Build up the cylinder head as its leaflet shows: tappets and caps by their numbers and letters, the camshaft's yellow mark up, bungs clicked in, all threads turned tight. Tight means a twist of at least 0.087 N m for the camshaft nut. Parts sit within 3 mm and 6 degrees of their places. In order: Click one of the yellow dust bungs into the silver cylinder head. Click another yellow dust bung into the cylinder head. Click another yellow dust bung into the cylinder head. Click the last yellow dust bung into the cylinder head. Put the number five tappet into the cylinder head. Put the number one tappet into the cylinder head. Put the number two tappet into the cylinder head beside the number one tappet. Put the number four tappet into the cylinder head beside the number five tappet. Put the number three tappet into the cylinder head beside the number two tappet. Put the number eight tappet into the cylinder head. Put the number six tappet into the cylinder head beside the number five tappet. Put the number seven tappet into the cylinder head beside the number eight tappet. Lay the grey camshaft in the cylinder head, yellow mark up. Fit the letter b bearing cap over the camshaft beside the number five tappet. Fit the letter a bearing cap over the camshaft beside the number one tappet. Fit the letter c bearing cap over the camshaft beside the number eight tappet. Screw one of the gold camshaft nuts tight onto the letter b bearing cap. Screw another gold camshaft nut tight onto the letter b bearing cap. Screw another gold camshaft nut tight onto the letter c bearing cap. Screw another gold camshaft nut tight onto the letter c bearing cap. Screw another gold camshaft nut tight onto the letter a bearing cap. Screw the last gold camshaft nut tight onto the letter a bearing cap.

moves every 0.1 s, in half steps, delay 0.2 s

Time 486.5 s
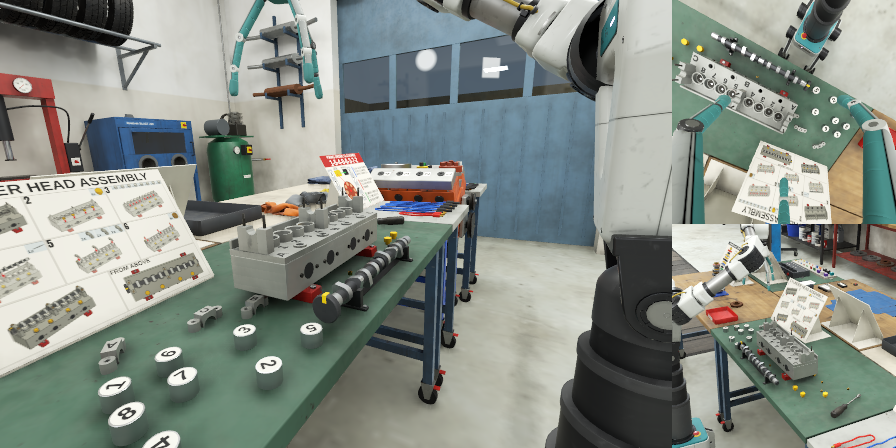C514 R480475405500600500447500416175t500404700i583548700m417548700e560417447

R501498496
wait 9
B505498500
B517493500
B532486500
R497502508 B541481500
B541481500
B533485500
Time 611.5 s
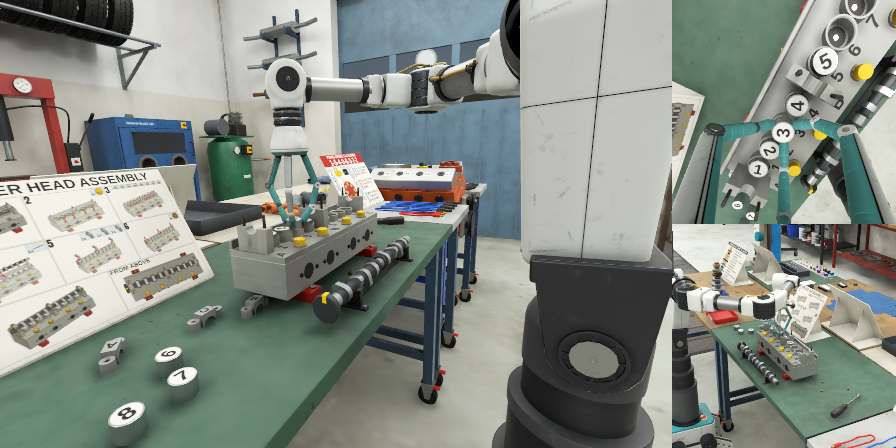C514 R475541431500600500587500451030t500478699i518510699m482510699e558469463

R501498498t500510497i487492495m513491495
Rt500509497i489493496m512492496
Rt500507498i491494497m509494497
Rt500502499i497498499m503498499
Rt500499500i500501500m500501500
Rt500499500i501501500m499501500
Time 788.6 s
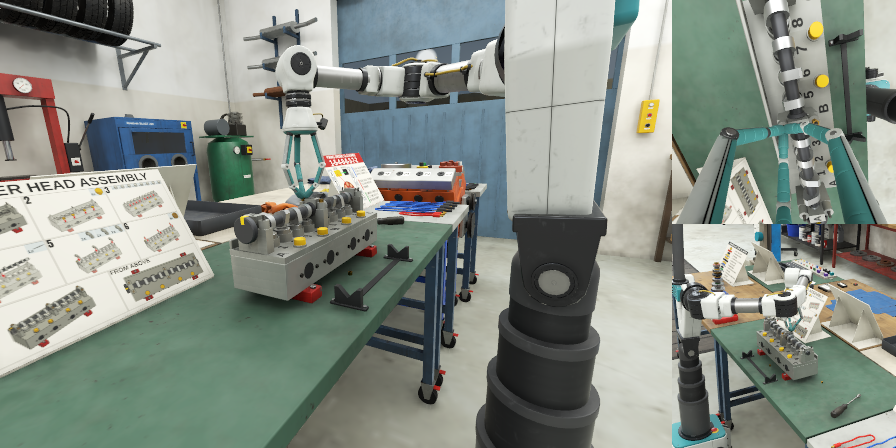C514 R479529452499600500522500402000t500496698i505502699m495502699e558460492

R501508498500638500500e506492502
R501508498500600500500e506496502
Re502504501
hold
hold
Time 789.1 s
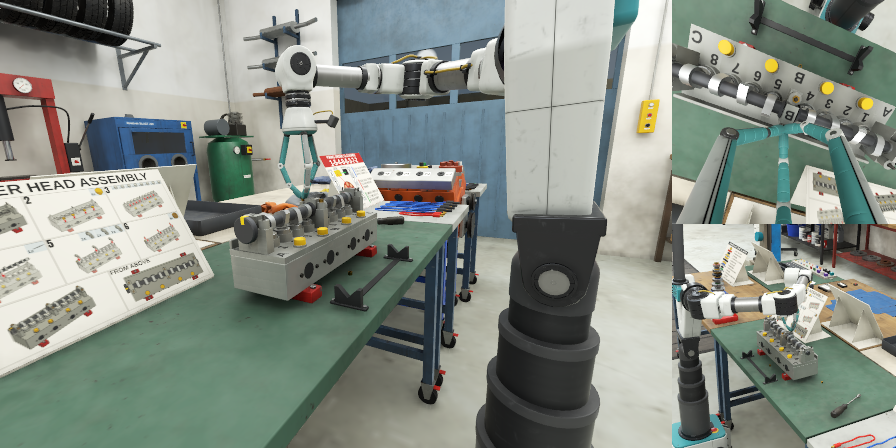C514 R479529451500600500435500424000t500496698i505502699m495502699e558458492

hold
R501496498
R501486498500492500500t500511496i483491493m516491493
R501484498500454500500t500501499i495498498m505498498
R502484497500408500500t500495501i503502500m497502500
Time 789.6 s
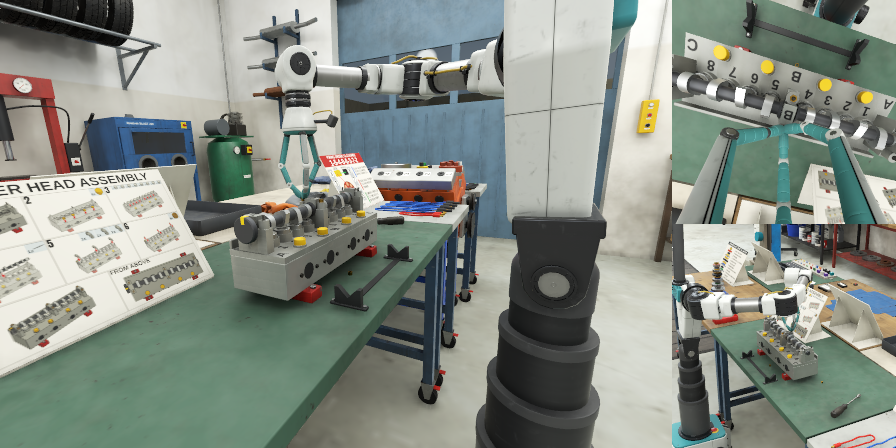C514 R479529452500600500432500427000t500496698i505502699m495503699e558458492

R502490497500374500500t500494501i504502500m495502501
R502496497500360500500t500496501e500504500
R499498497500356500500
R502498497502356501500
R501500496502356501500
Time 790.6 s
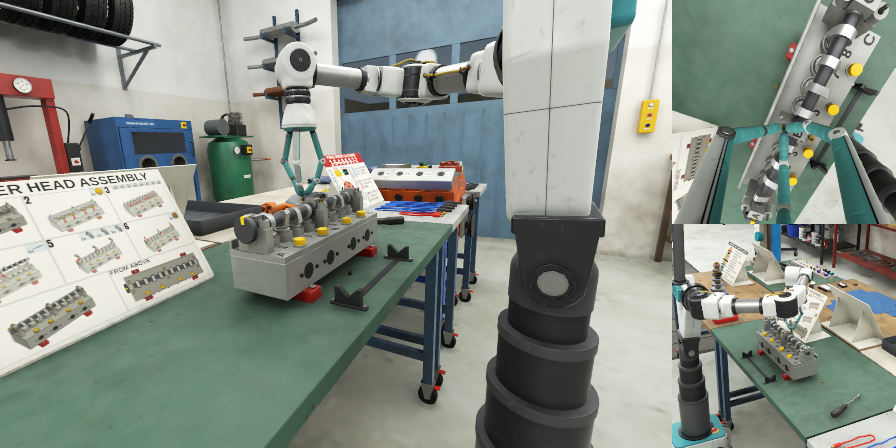C514 R479527452500600500587500451007t500490699i508505699m491505700e558460492

R501498496502356501500
R499498497500356500500e502504501
R499498497500356500500
R501498498500356500500
R502498497500356500500
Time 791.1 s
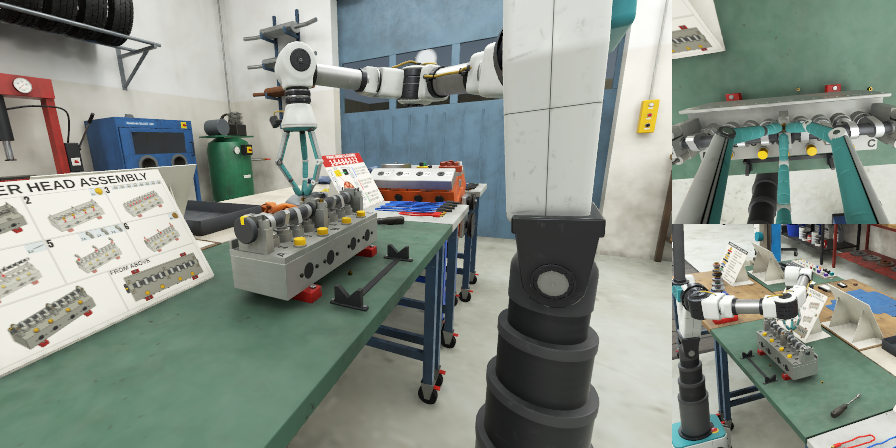C514 R479527452500600500585500553007t500490699i508505699m491505700e558461492

R502500497500356500500
R499506497500356500500e502508501
R499514497500364500500
R501514498500404500500
R502508497500450500500
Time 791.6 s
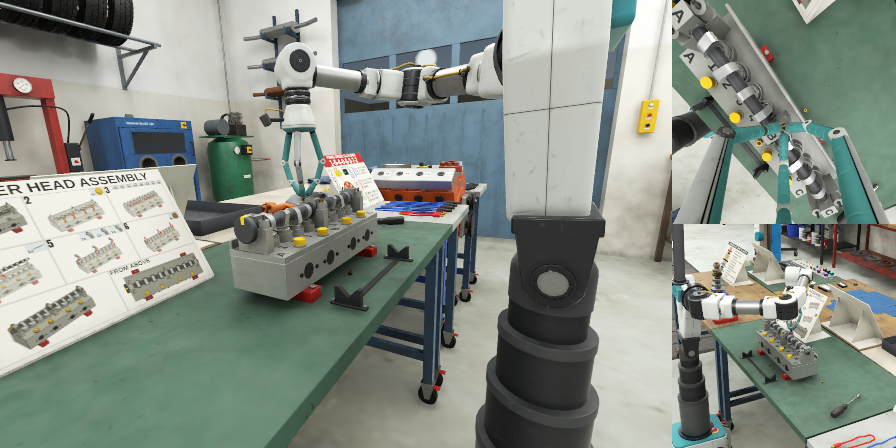C514 R479528452500600500495500600007t500490699i508505699m491505700e558463492

hold
hold
R501504498500500500500
Rt500498501
hold
Rt500500501i498499500m503499500
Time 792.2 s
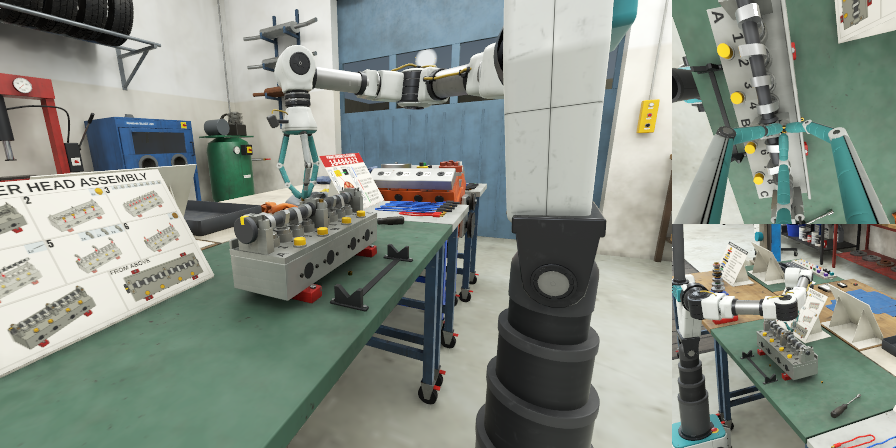C514 R479529451500600499463501593006t500491699i508505699m491505700e558463492

R501506498t500503501i496498500m505498500
R503508499
Rt500504500i496498500m505497500
R502510501503508499500t500505500i496498500
R500510500501548498500t500504498i494497498m506496497
R501510498501594498500t500509496i487494494m513493494
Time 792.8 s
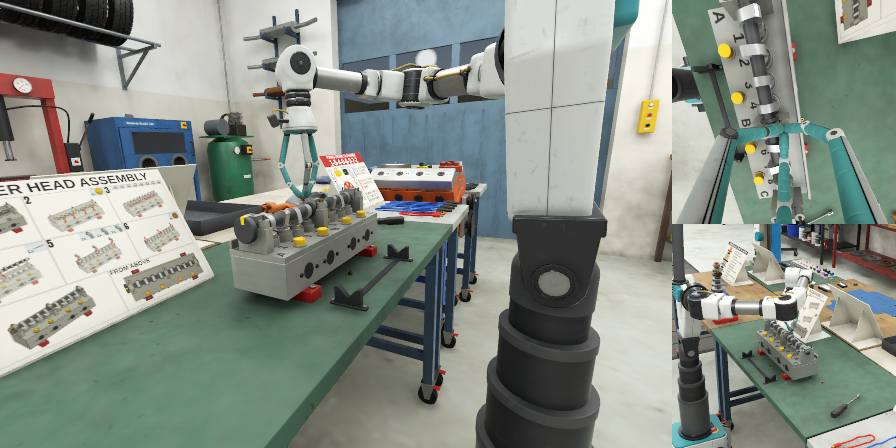C514 R479529451500600499463501593001t500493700i506503700m494503700e558463492

R501510498500630500500t500516492i479490489m521488489e508498503
R502508497500642500500t500516493i477489489m522488489
R502508497500646500500
R502508497500646500500
R502508497500648500500
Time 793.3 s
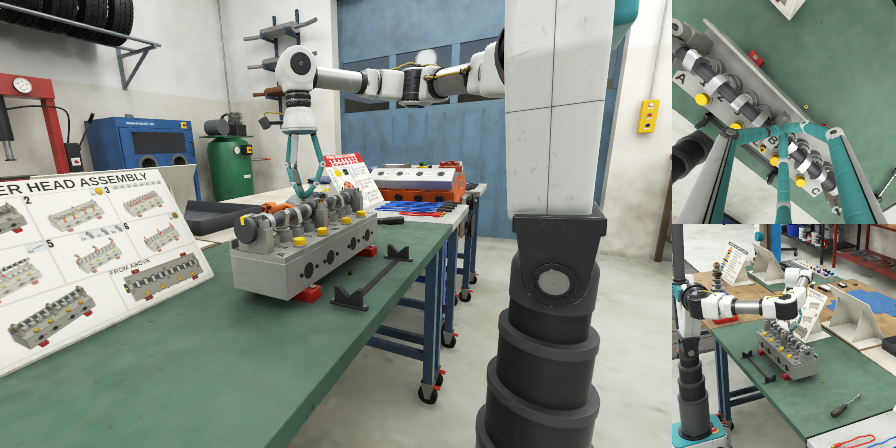C514 R479529452500600500535500594000t500496698i506501699m495502699e558463492

R502508497500648500500
R501508498498648499500e500500500
R501508498498648499500e500498500
R501508498499646497500e500496500
R501508498501646498500e500500500
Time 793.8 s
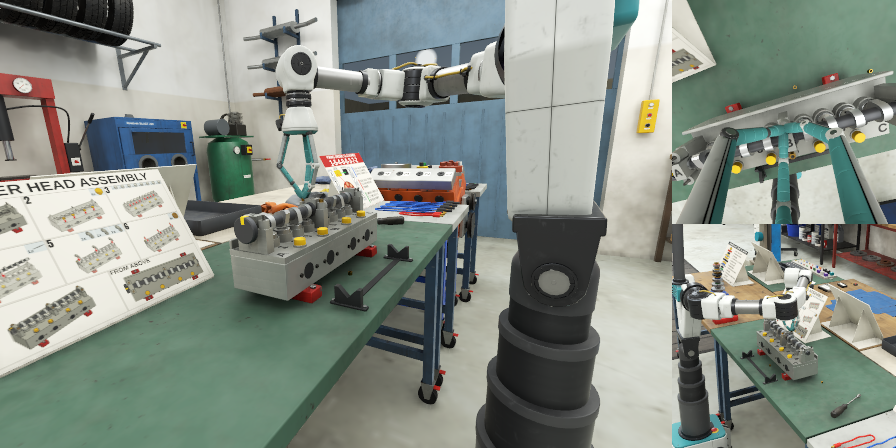C514 R479529452499600500599501514000t500495698i506501699m495502699e558462492

R501508498501646498500e500500500
R501508498500648500500e506496502
R501508498500648500500e506496502
R501508498500648500500
R501508498501648498500
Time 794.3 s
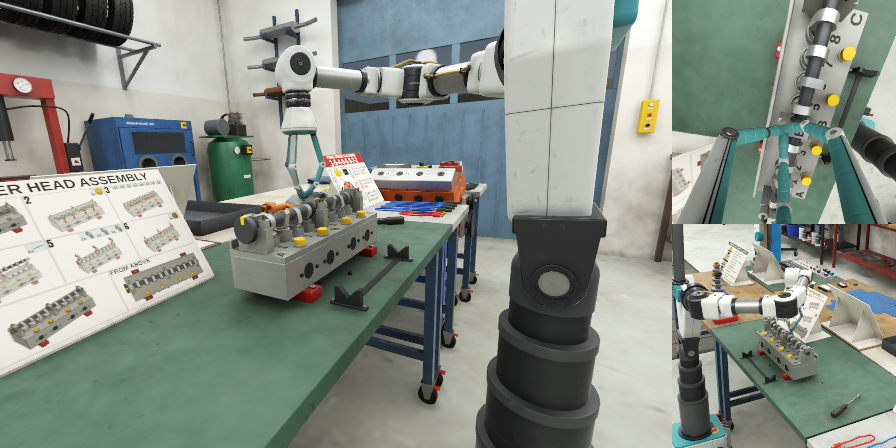C514 R479529452500600500560500420000t500496698i506501699m495502699e558461492

R501508498501646498500
R501508498500646500500
R501508498500638500500
R503508499500600500500
hold
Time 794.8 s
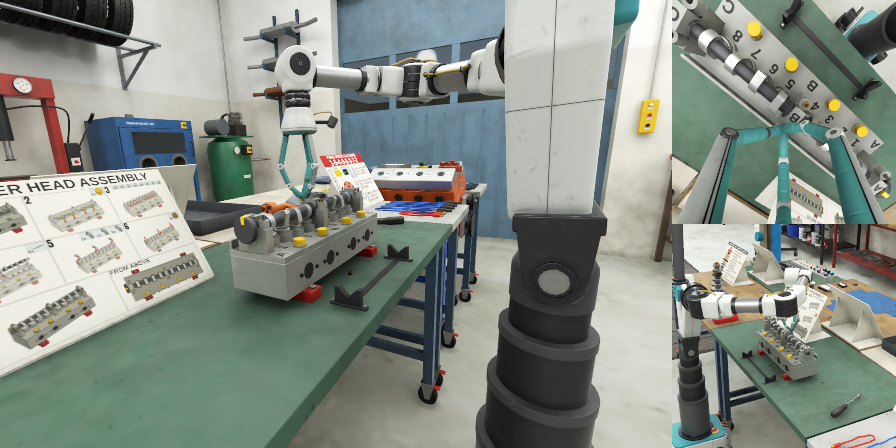C514 R479529452500600500459500409000t500496698i506501699m495502699e558460492

R502508497500520500500
hold
hold
R501508498499502497500
hold
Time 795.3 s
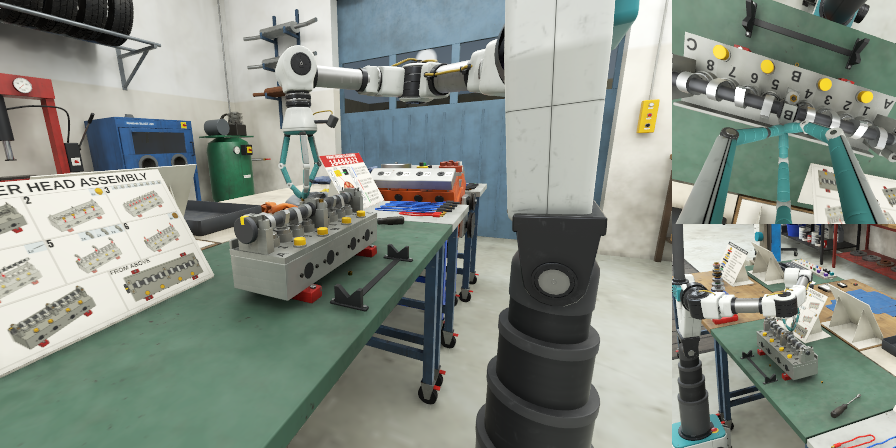C514 R479529452499600500432500427000t500496698i506501699m495502699e558460492

hold
hold
R504496498t500515494i478489490
R502484497500492500500t500510496i483492493m516491493
R502482497500452500500t500502499i494498497m506497497e506488502
R502484497502404501500t500495501i502502500m498501500
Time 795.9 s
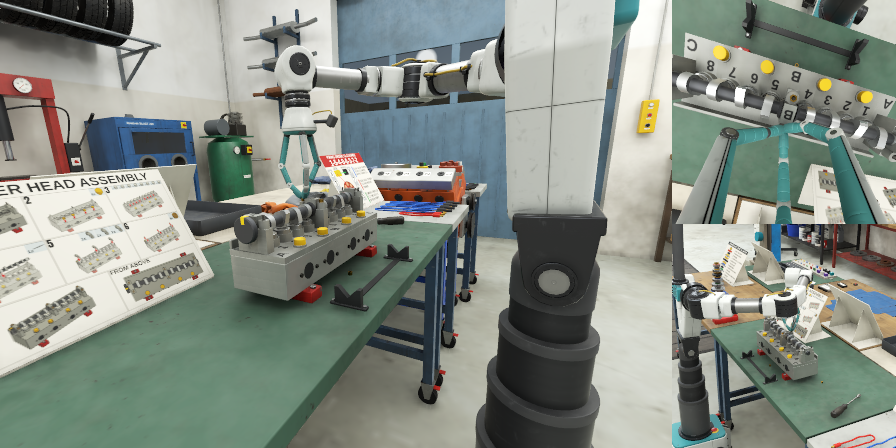C514 R479529452500600500431500427000t500496698i506501699m495502699e558460492

R502492497502368501500i503503501m496502501
R501498498500354500500t500497501i502502501
R501498498500352500500
R502498497500352500500
R501498496502350501500
